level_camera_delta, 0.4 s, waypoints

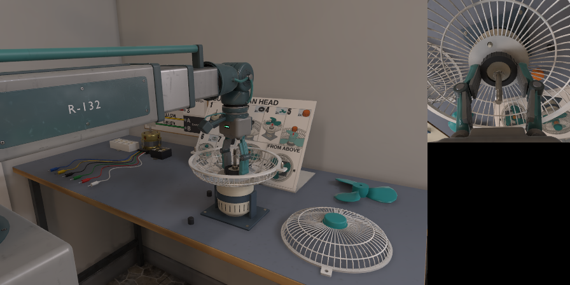R 49 277 747, 0 100 0, -63 0 78, 53. Base. Camera 412, -1 27 96, 100 2 0

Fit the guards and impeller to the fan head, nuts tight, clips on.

R500501500500606500487 B500500500
